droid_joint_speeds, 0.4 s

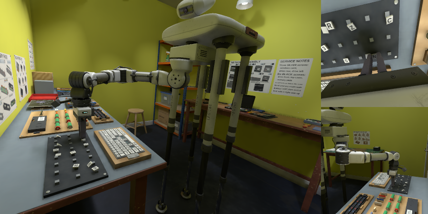R joints 60 89 -94 109 -92 86 -134, 714 -45 21, 0 1 -100, 5 -100 -1, 14. Torso joints 606. Base. Camera 803 602 284, -59 -78 -21, -81 59 8

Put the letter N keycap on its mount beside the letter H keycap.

[0.02, 0.05, 0.06, 0.10, 0.06, 0.04, 0.09, 0.91, 0.000, 0.000, 0.000, 0.000]
